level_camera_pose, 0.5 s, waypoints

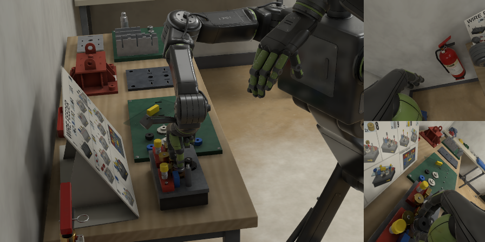R -43 798 1281, 1 100 1, -24 0 97, 29, tips 15 25 124, 24 69 125, 6 69 125, -10 41 65, -22 40 58. L 169 488 1065, 0 100 0, 85 0 53, 96, tips 15 12 123, 21 -106 124, 4 -106 125, -13 -107 122, -28 -104 102. Base. Camera 1766, -2 47 88, 100 4 0
R489700570501600501476500597029t500500500i500500500m500500500r500500500l500500500 L542622516500600500585500553096t500500500i500500500m500500500r500500500l500500500 B500500500

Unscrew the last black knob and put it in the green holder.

R489700571500600499578501562029r500500501l501500501
